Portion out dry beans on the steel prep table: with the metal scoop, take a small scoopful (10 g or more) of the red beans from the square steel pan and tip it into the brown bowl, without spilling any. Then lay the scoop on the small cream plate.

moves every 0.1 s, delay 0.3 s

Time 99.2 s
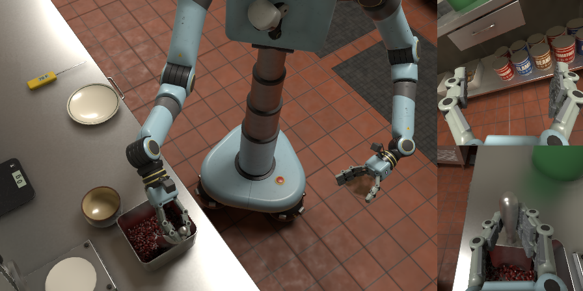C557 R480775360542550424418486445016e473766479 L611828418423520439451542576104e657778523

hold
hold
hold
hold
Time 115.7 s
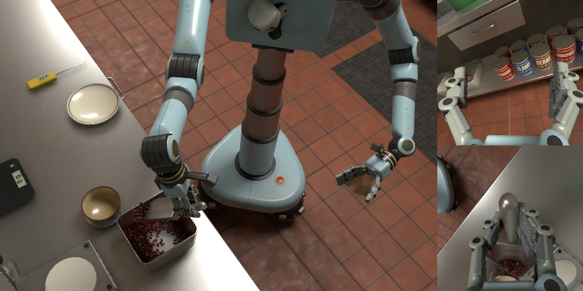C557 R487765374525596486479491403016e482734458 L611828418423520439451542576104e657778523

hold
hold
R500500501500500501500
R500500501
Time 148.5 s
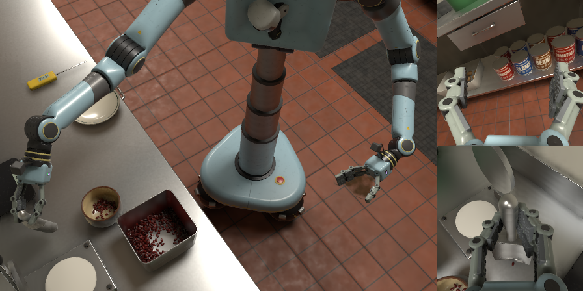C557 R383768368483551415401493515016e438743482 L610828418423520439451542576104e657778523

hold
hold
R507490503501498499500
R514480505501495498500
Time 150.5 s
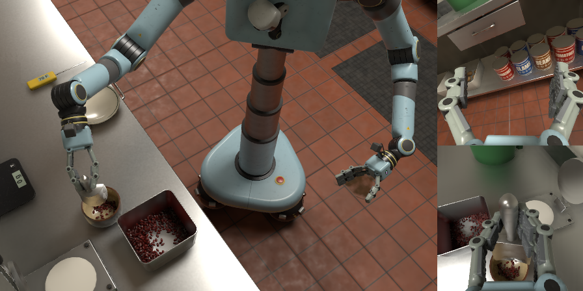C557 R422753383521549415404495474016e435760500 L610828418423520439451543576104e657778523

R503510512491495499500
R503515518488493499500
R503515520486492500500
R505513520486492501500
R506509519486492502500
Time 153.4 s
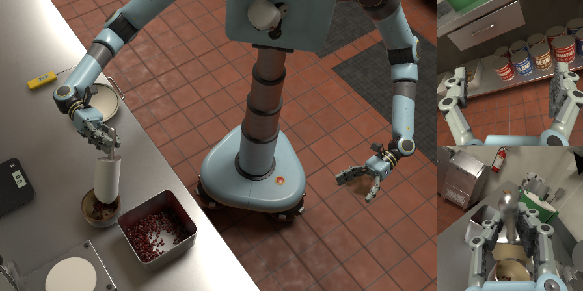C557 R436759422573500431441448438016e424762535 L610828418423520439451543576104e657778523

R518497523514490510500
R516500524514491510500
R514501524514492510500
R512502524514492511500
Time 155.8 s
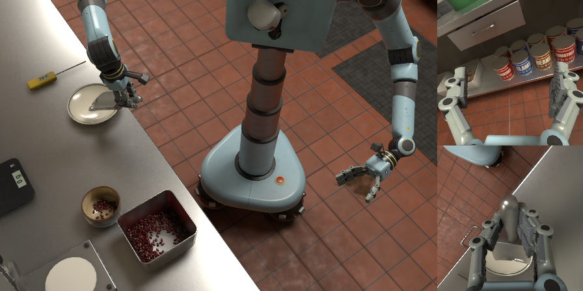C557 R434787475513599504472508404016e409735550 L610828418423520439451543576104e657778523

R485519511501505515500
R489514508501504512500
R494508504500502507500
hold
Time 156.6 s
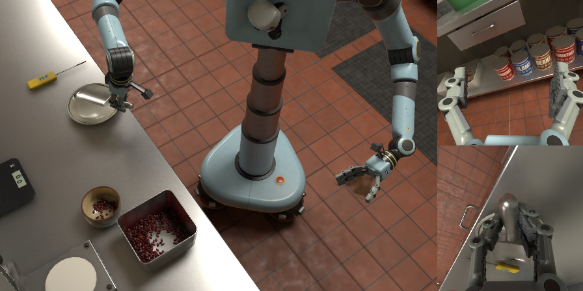C557 R425799482484598508462501408016e414745555 L610828418423520439451543576104e657778523

R500505500
R500506500
R500506501
R500507501
R500506501
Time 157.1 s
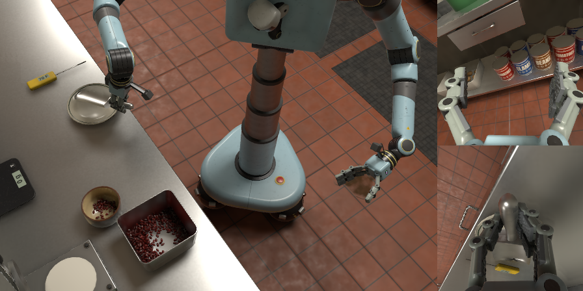C557 R425800482484598507462501408016e415747555 L610828418423520439451543576104e657778523

R500505500
R501505500
R501505500
R500504500
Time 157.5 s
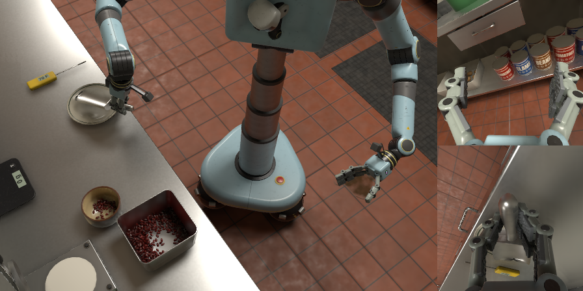C557 R425803482484598508462501407016e417749555 L610828418423520439451543576104e657778523

hold
R500502500
R500503501
R500503501
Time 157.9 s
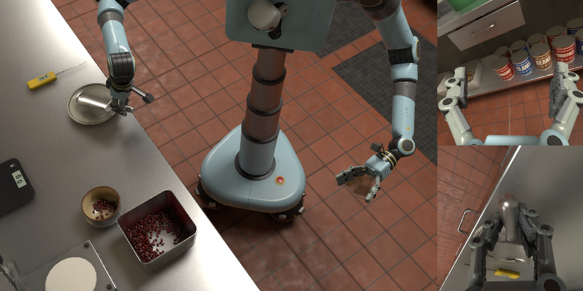C557 R425804482484598507462501407016e418751556 L610828418423520439451543576104e657778523

R500503500
R500503500
hold
R500502501
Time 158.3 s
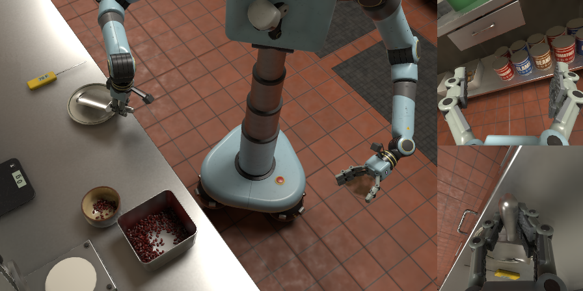C557 R425805482484598507462501407016e419752556 L610828418423520439451543576104e657778523

R500502500
R500503500
hold
R501502501
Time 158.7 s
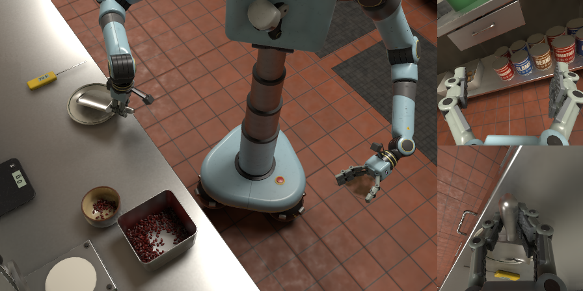C557 R425806482484598507462501407016e419753556 L610828418423520439451543576104e657778523

R501502500
R500502500
R500502500
R500502501
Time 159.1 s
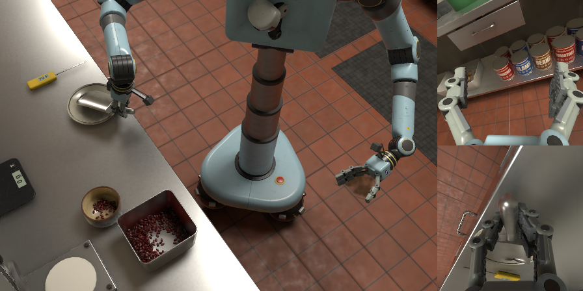C557 R425807482484598507462501408016e420754556 L610828418423520439451543576104e657778523

R500502501
R500503500
R500503500
R500500500
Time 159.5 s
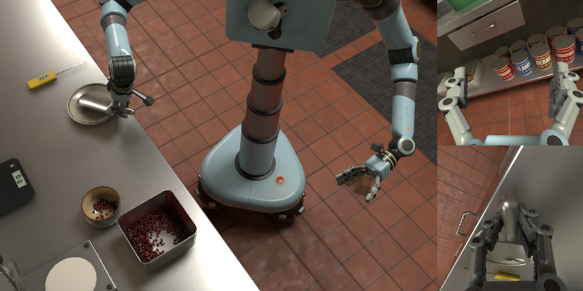C557 R425807482483598507462501407016e420755556 L611828418423520439451543576104e657778523

R500499500500500500500
hold
hold
hold
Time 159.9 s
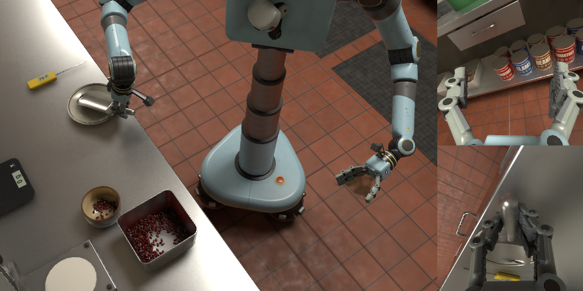C557 R425807482484598508462501407016e420755556 L610828418423520439451543576104e657778523

hold
R500501500500500500540
R500501500500500500540
R500500500500500500540
R500500500500500500537
hold
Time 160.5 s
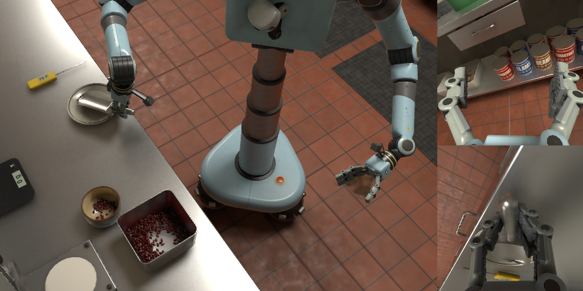C557 R425807482484598508462501407021e421755556 L610828418423520439451543576104e657778523

hold
hold
hold
R501497501
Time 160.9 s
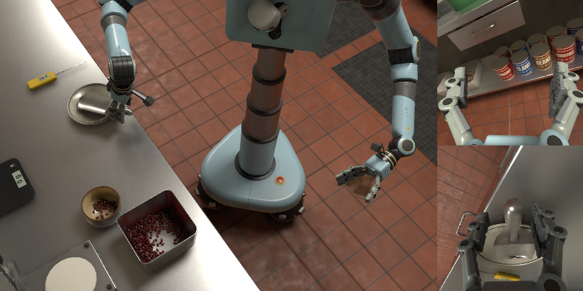C557 R425807482484598508462501407063e420755556 L611828418423520439451543576104e657778523

R502487500
R501475499
R501466497499500501500
R500463493497500503500
R498466487493500506500
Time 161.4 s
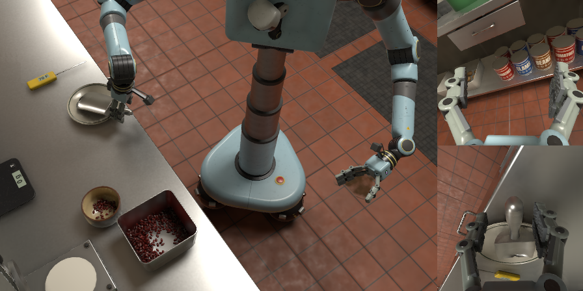C557 R425802482483598508462501407063e417750555 L611828418423520439451543576104e657778523

R495470483490500509540
R493474481488500510540
R493475480488500510540
R494475479488500510500
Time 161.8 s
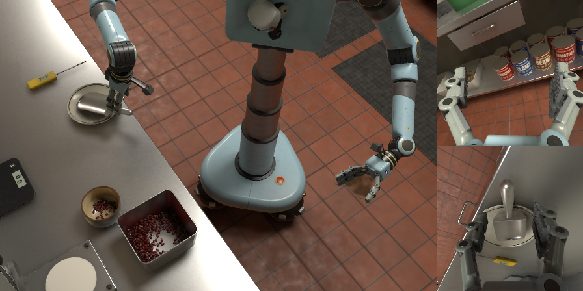C557 R425789478477597501462492408063e411738552 L611828418423520439451543576104e657778523

R494476480488500510500
R495480483490500509500
R496485488492500507500
R498493494
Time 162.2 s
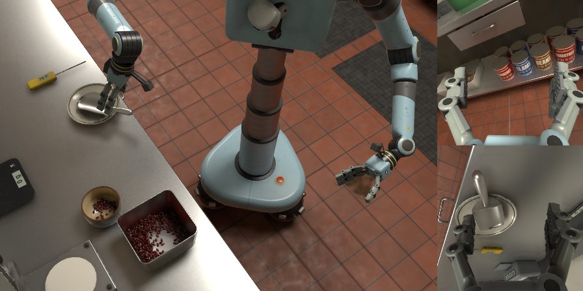C557 R422778470464592485465472411103e410738550 L610828418423520439451543576104e657778523

R499498498
R500501500500500501500
R500501500
hold
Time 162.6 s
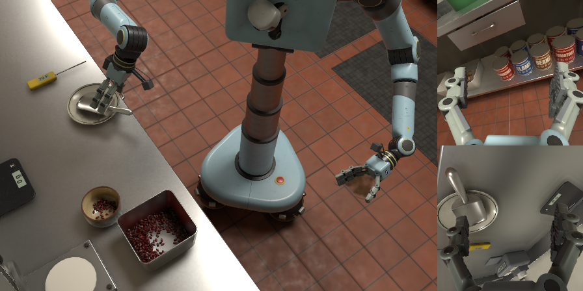C557 R421773466457587477467461414103e411740549 L611828418423520439451543576104e657778523

hold
hold
hold
hold
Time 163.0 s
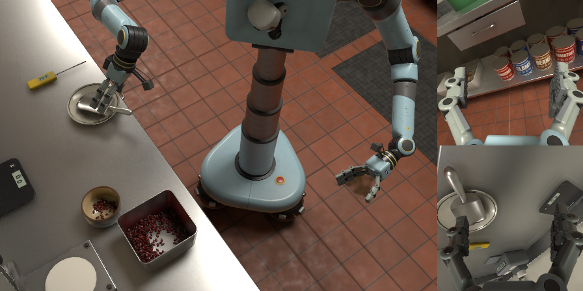C557 R421773466456587477468461414103e412742549 L611828418423520439451543576104e657778523

hold
hold
hold
hold
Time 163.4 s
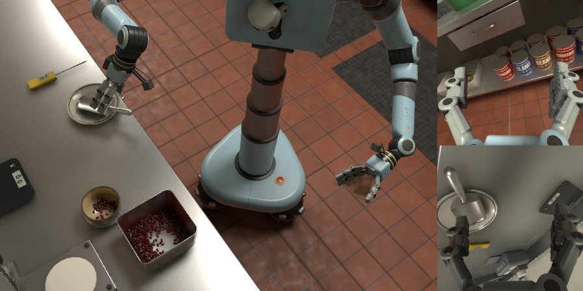C557 R421773466456587477468461414103e412742549 L611828418423520439451543576104e657778523

hold
hold
hold
hold
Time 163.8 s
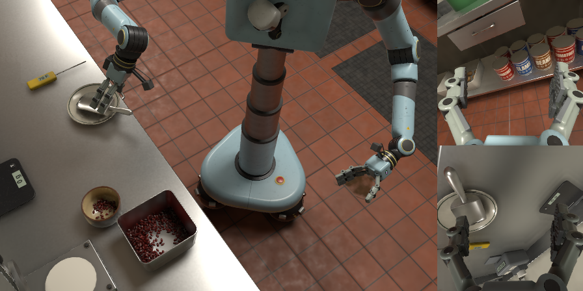C557 R421773466456587477468461414103e412742549 L611828418423520439451543576104e657778523

done
